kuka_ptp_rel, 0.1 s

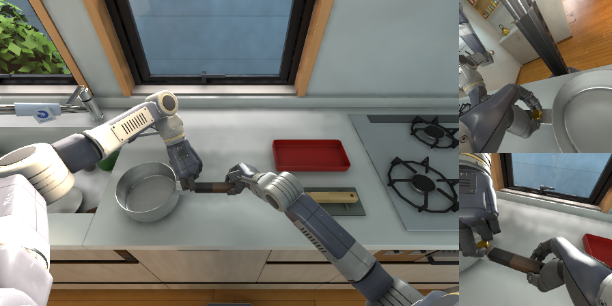R joints 48 26 -86 99 18 -54 55, 480 -1 63, 1 50 -87, 100 -1 1, 22, tips 15 29 124, 24 66 125, 6 66 125, -10 40 58, -21 40 53. L joints 24 71 -87 53 106 -99 -119, 479 134 88, 0 0 -100, 86 51 0, 14, tips 7 -33 123, 24 -59 125, 7 -65 125, -9 -40 58, -21 -40 53. Torso joints 665. Base. Camera 112 0 671, 64 0 -77, 0 -100 0

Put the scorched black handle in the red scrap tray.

R: PTP_REL {A1 -0.06, A2 0.03, A3 0.05, A4 -0.02, A5 0.02, A6 -0.02, A7 0.02}
R: GRIP(7.5)
L: PTP_REL {A1 4.20, A2 -1.07, A3 -0.05, A4 4.22, A5 0.35, A6 5.25, A7 9.03}
L: GRIP(0.0)
